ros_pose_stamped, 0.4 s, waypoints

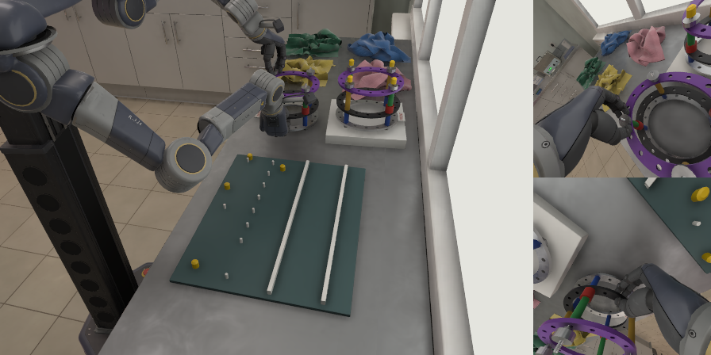R 495 211 52, 12 94 -31, -4 -30 -95, 0, tips 15 39 123, 24 54 125, 6 53 126, -10 43 56, -22 42 51. L 459 358 137, 0 -1 -100, -56 -83 1, 19, tips 16 -28 124, 24 -61 126, 6 -63 125, -10 -41 61, -21 -40 55. Base. Camera 548 -823 641, -9 78 -62, 100 8 -4
right_pose: {position: {x: 0.4952, y: 0.2108, z: 0.0525}, orientation: {x: -0.807, y: 0.049, z: -0.037, w: 0.588}}
right_gripper: {position: 0.0000}
right_thumb: {thumb_x: 0.0149, thumb_y: 0.0394, thumb_z: 0.1234}
right_index: {index_x: 0.0240, index_y: 0.0538, index_z: 0.1249}
right_middle: {middle_x: 0.0060, middle_y: 0.0527, middle_z: 0.1259}
right_ring: {ring_x: -0.0100, ring_y: 0.0435, ring_z: 0.0556}
right_little: {little_x: -0.0220, little_y: 0.0417, little_z: 0.0506}
left_pose: {position: {x: 0.4587, y: 0.3584, z: 0.1372}, orientation: {x: 0.957, y: -0.291, z: 0.001, w: 0.003}}
left_gripper: {position: 0.0190}
left_thumb: {thumb_x: 0.0160, thumb_y: -0.0281, thumb_z: 0.1242}
left_index: {index_x: 0.0243, index_y: -0.0611, index_z: 0.1255}
left_middle: {middle_x: 0.0060, middle_y: -0.0631, middle_z: 0.1250}
left_ring: {ring_x: -0.0097, ring_y: -0.0406, ring_z: 0.0610}
left_little: {little_x: -0.0214, little_y: -0.0399, little_z: 0.0553}
base: {forward: 0.0000, left: 0.0000, turn_left: 0.000}

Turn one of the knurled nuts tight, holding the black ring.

right_pose: {position: {x: 0.4952, y: 0.2109, z: 0.0524}, orientation: {x: -0.808, y: 0.049, z: -0.036, w: 0.586}}
right_thumb: {thumb_x: 0.0169, thumb_y: 0.0651, thumb_z: 0.1120}
right_index: {index_x: 0.0217, index_y: 0.0446, index_z: 0.1210}
right_middle: {middle_x: 0.0040, middle_y: 0.0281, middle_z: 0.1073}
right_ring: {ring_x: -0.0103, ring_y: 0.0429, ring_z: 0.0558}
right_little: {little_x: -0.0217, little_y: 0.0416, little_z: 0.0505}
left_pose: {position: {x: 0.4580, y: 0.3579, z: 0.1373}, orientation: {x: 0.777, y: -0.629, z: 0.001, w: 0.001}}
left_gripper: {position: 0.0037}
left_thumb: {thumb_x: 0.0152, thumb_y: -0.0351, thumb_z: 0.1223}
left_index: {index_x: 0.0233, index_y: -0.0570, index_z: 0.1245}
left_middle: {middle_x: 0.0061, middle_y: -0.0607, middle_z: 0.1238}
left_ring: {ring_x: -0.0097, ring_y: -0.0416, ring_z: 0.0590}
left_little: {little_x: -0.0214, little_y: -0.0406, little_z: 0.0545}
